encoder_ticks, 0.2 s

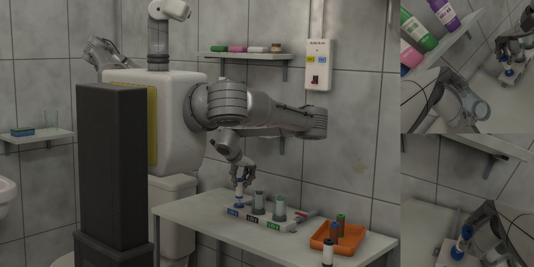R joints 75 20 -84 100 -149 81 -60, 553 114 909, 12 28 -95, 98 -20 6, 20, tips 16 32 134, 25 68 136, 6 69 136, -11 61 131. L joints 96 92 -116 123 -118 29 -132, 499 323 1004, 0 0 -100, -94 34 0, 44, tips 14 -21 134, 25 -80 135, 7 -80 136, -11 -74 132. Torso joints 788. Base. Camera -858 -1099 1458, 69 70 -19, 71 -70 1
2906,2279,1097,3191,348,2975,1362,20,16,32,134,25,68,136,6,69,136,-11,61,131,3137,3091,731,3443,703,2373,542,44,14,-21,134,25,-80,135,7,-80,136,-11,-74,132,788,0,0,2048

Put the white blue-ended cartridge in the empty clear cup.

2902,2276,1092,3184,345,2972,1361,6,18,65,120,22,47,128,6,55,130,-11,61,131,3138,3090,731,3444,703,2374,542,29,11,-40,130,24,-69,133,7,-73,135,-11,-75,132,788,0,0,2048
